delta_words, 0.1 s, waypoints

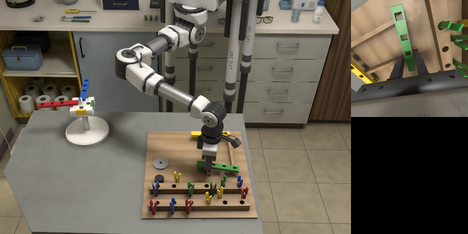R 118 980 911, -1 100 1, -18 1 -98, 30. Base. Camera 1030, 0 64 76, 100 0 0

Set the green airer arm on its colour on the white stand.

R right 0 cw 1 close 16 B501500500
